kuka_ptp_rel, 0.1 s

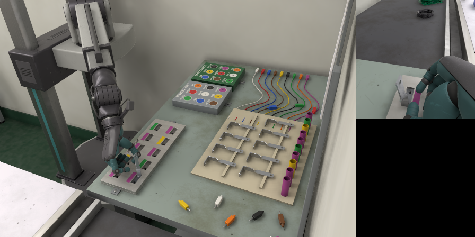R joints 47 78 78 -4 -36 65, 546 -495 838, 60 8 -80, -7 -98 -16, 4, tips 18 31 104, 18 64 105, 6 36 86, -8 32 79, -18 33 70. Torso joints 618. Base. Camera 1035 -1060 1517, -40 71 -57, 89 45 -7

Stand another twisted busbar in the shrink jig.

PTP_REL {A1 -0.03, A2 0.22, A3 -0.3, A4 -0.01, A5 -0.22, A6 0.02}
GRIP(4.9)
